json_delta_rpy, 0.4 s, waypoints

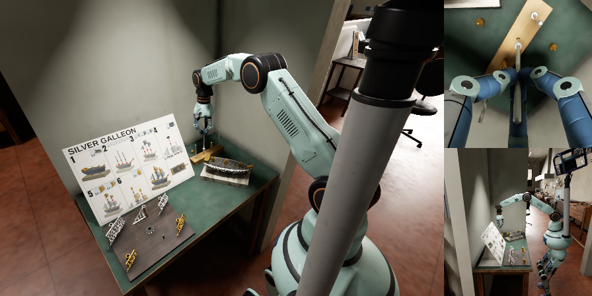R 614 -74 152, -3 2 -100, 100 6 -3, 1, tips 0 -9 147, 7 4 147, -8 5 147. Base. Camera -75 465 705, 58 -56 -60, -67 -74 5

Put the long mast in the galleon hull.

{"arm": {"position": {"x": -35.5, "y": 2.2, "z": 68.6}, "rotation": {"roll": 0.0, "pitch": 0.1, "yaw": 0.0}, "grip": 0.00, "thumb": {"thumb_x": 0.0, "thumb_y": 6.5, "thumb_z": -2.8}, "index": {"index_x": -9.6, "index_y": -5.5, "index_z": -6.6}, "middle": {"middle_x": 10.4, "middle_y": -6.6, "middle_z": -6.6}}}
